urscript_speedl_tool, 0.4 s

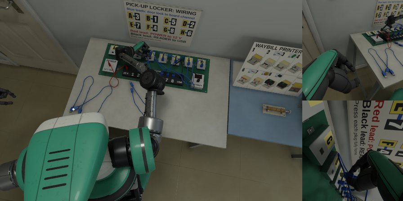R -14 977 655, 79 60 -11, 21 -9 97, 1, tips 15 34 125, 17 55 126, 6 45 63, -10 42 56, -22 42 51. L -723 846 292, 60 80 -9, -21 5 -98, 9, tips 15 -29 124, 15 -64 126, 7 -43 74, -10 -40 66, -21 -39 59. Base. Camera 1061, 0 95 32, 100 0 0

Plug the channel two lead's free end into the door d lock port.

speedl(in_tool([0.011, 0.001, 0.007, 0.00, 0.00, 0.00]), a=5) # right
rq_move(254) # right
set_thumb([0.000, 0.000, 0.000]) # right
set_index([0.000, 0.000, 0.000]) # right
set_middle([0.000, 0.000, 0.000]) # right
set_ring([0.000, 0.000, 0.000]) # right
set_little([0.000, 0.000, 0.000]) # right
speedl(in_tool([0.000, 0.000, 0.000, 0.00, 0.00, 0.00]), a=5) # left
rq_move(230) # left
set_thumb([0.000, 0.000, 0.000]) # left
set_index([0.000, 0.000, 0.000]) # left
set_middle([0.000, 0.000, 0.000]) # left
set_ring([0.000, 0.000, 0.000]) # left
set_little([0.000, 0.000, 0.000]) # left
set_base([0.000, 0.000, 0.000])
